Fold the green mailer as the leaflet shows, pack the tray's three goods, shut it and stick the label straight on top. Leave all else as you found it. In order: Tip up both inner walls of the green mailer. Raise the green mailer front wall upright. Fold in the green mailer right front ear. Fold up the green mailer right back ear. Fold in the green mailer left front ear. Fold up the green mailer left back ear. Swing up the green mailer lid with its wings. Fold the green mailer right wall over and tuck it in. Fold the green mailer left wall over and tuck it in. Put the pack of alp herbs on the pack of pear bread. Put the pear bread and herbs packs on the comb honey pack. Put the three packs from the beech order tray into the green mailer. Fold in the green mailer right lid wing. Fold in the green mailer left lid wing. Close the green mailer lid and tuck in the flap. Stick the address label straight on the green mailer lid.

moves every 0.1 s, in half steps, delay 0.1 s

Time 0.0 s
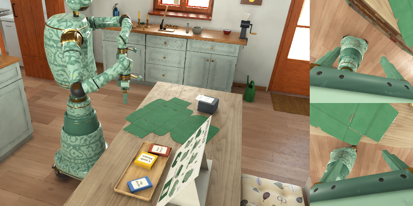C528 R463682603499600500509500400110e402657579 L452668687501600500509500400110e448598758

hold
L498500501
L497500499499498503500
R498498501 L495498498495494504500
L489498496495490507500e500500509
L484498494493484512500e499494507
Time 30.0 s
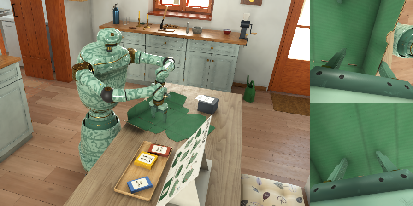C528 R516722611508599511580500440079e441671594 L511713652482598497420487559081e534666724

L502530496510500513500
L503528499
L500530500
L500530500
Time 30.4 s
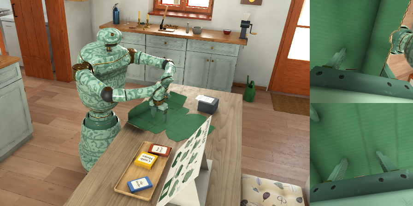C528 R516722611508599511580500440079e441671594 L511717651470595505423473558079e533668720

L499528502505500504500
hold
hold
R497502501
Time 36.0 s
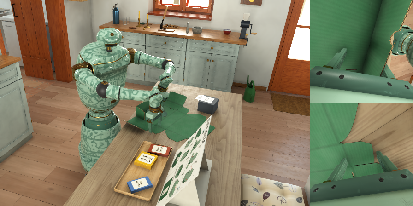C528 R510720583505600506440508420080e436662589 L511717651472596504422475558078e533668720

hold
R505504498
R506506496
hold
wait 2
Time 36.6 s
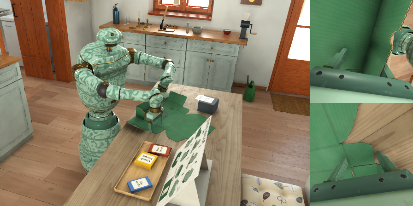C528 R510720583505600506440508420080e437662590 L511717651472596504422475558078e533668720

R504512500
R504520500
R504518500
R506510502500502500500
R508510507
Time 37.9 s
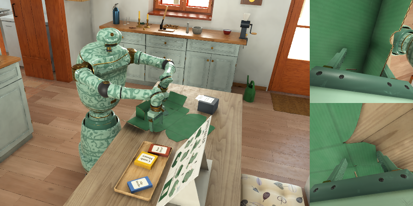C528 R512718584504600505440507421082e438661591 L511717651473596504422475558077e533668720

R519464523
R523468529
R522476526505498498500
R504488502514498493500
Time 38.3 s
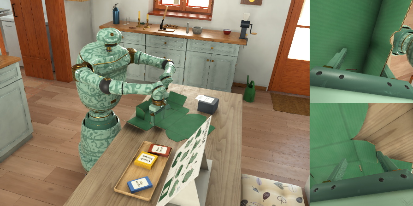C528 R514710587504600505439506421082e441657593 L511717651473596504422475557078e533668720

R483504474521500485500
R472532456528502479500
R475552460533500477500e437546453
R489552480530500480500
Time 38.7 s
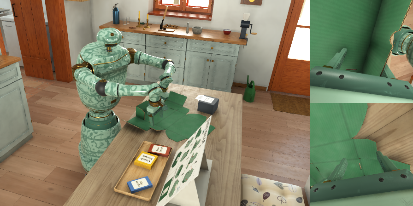C528 R512710584514598517441522422080e433660587 L511717651472596504422475558078e533669720

R503534497522500483500
R513516512
R518504518505500498500
R524494527503500499500
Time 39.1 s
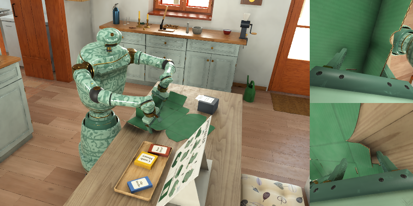C528 R510717583525591532445541427080e427667583 L511717651472596504422475558078e533669720

R527480530503500499500
R531462536503500499500
R538452545
R543462554
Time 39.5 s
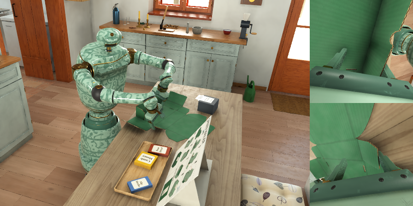C528 R515713588526591534445542428082e431665585 L511717651473596504422475558078e533669720

R545482555
R544500550
R542518550
R537534543
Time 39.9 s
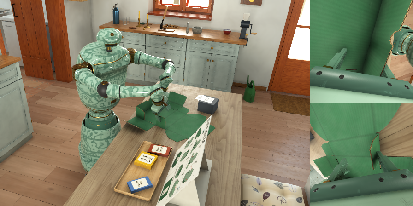C528 R523707600526590534445543428080e438662591 L511717651473596504422475558078e533669720

R528542533
R518540518
R511532509
R506522502
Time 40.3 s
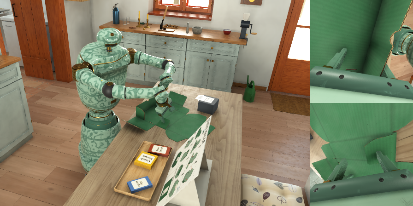C528 R529714607526590534446543428080e443665596 L511717651473596504422475558078e533669720

hold
hold
R504510500
hold
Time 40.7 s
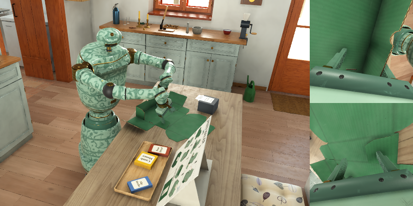C528 R529716608526591534446542428080e444666597 L511717651473596504422475558078e533669720

hold
R497484490497500503500
R489462480493500508500
R482456469487500510500
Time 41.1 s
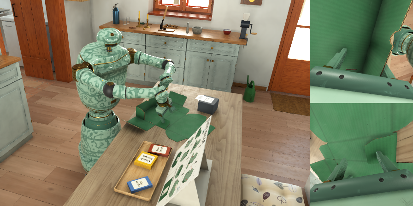C528 R529713607524592531445539427080e444665597 L511717651472596504422475558077e533669720

R476462464485500511500e495458496
R471454460481498516500
R463444463475492518500
R451452489477464510500
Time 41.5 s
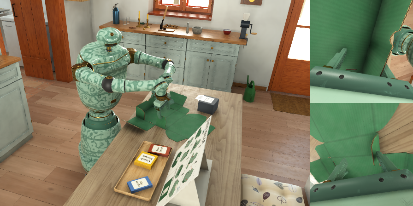C528 R522703599515597519443524422080e443656596 L511717651473596504422475558078e533668720

R439468518483434500500
R432480535487416495500
R433488542490412492500
R434494546492410493500
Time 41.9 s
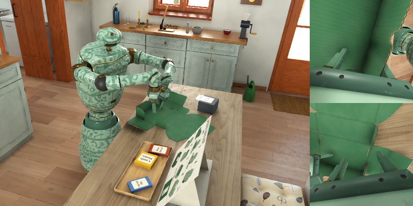C528 R509695604509599511486513402080e435651589 L511717651472596504422475558078e533668720

R436496547494410493500
R440500558500408496500
R451508568504410500500
R468530578513418510500
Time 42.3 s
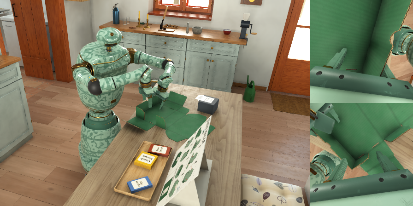C528 R495694615507599514550508414080e426654583 L511717651472596504422475558078e533668720

R486554576519434516500
R498576549517462516500
R501586518512484513500
R503582499509496510500
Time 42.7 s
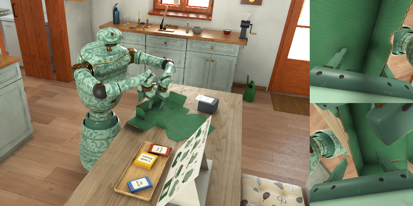C528 R492706628491597524578522441080e431663586 L511717651472596504422475558078e533668720

R503568497508500507500 L499526502
R503550497 L502516501503502508500
R503534499 L506502502502504505500
R503526499 L513482512493502491500
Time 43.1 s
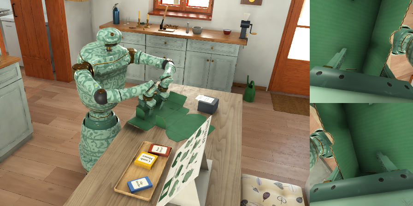C528 R492718628486595528577528443080e432672588 L511717651472596505423474558078e533668720

R501534498 L522466526483500478500
L542466556479500477500e522492589
R500532500502500505500 L562482577482500480500
R500532500 L561498574490500487500
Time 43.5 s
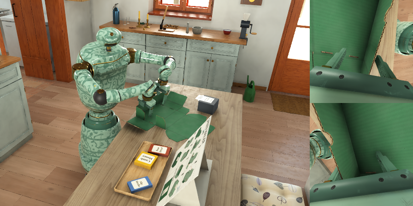C528 R492719628489596526577525442077e432673587 L517711660486599493421493560080e536666731

L551504560496500494500
L547506532
L548508509
L545506490
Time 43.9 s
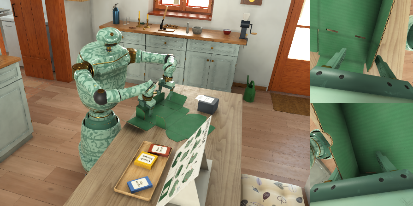C528 R492719628489596526577525441077e432673587 L528711671491599489420499561080e537667747

L541504480
L536502465
L532502453501500498500
L522502440
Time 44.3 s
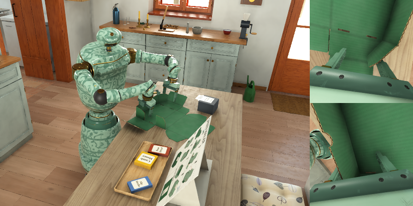C528 R493719628489596525577524441077e432673587 L536711666491599490420499561081e537668744

L507504434
L492504439
L482502448
L470502458
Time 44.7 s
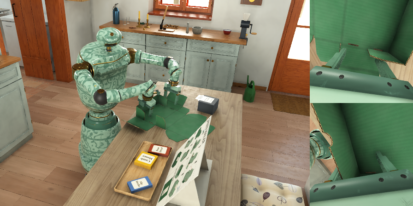C528 R493719628489596525577524441077e432673587 L536711653491599490421499561080e536667731

L460504465
L458504476
L458502487
L463502496
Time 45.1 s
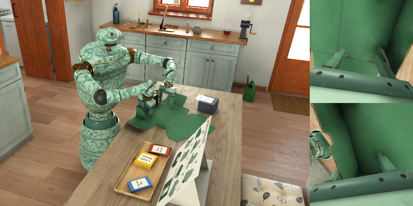C528 R493719628489596525577524441077e432673587 L527711648492599490420499561080e534667725

L471502501
L486504503
L502504501
L530504501
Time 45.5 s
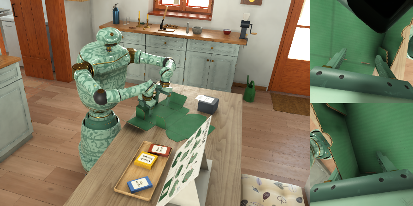C528 R492719628489596525577524441078e432673587 L521711648492599490420500561079e534666725

L557504504
L568504514
L563504526500498500500
L556502531502486501500
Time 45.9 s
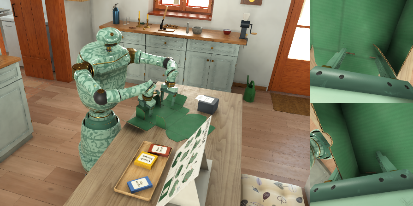C528 R493719628489596525577524441077e432673587 L532711650491599490420499560080e535667726

L551502529504470502500
L545500516507446503500
L544500503509422504500
L543500494511412505500
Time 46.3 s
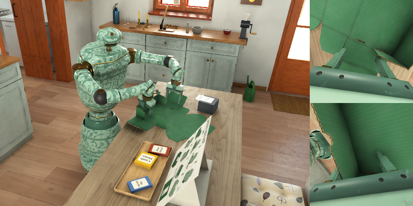C528 R493719628489596525577524441077e432673587 L542711656493599491406496534080e536665732

L544500492511412505500
L545502486509412506500
L546508478507412503500
L550514466507412503500
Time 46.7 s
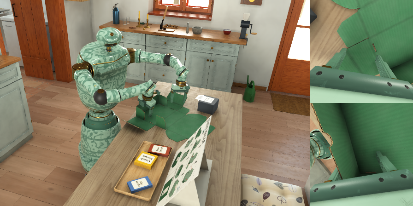C528 R493719628489596525577524441077e432673587 L551711654494600493406492468080e535660727

L549520459507416503500
L538534466506436502500
L524544477502460501500
L513536488500482500500
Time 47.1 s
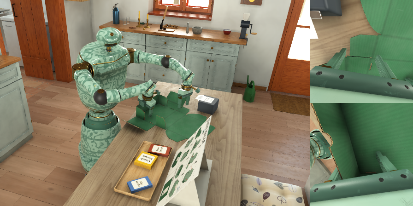C528 R493719628489596525577524441077e432672587 L559715647494600494436492424080e531660715

hold
L503506497501500498500
hold
hold
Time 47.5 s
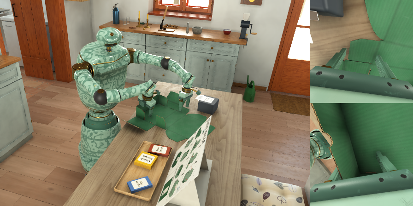C528 R493719628489596525577524441077e432673587 L560718646495600494440493421080e530662713

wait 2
L502506496
L502506494
L504506495
hold
